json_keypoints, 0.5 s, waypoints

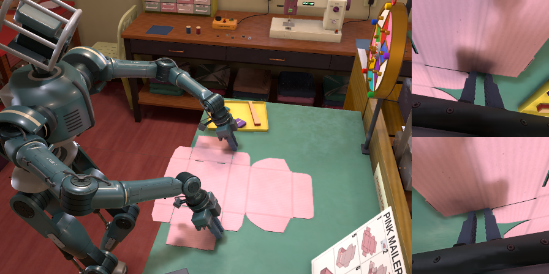R 637 -214 876, 45 0 -89, 0 100 0, 15. L 623 223 875, 39 2 -92, 0 100 2, 15. Base. Camera 765 -1011 1848, -16 78 -60, 98 20 -1
{"right": {"points": [583.4, -214.4, 982.9, 637.1, -231.8, 875.5, 637.1, -196.3, 875.6]}, "left": {"points": [575.3, 221.3, 985.5, 622.7, 241.2, 875.6, 622.6, 205.7, 874.9]}, "base": [0.0, 0.0, 0.000]}

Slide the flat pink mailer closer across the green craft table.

{"right": {"points": [536.2, -226.5, 978.9, 578.7, -244.2, 866.7, 578.7, -208.7, 866.8]}, "left": {"points": [530.4, 207.5, 981.7, 572.3, 226.9, 869.5, 572.0, 191.1, 868.9]}, "base": [0.3, 0.0, 0.000]}
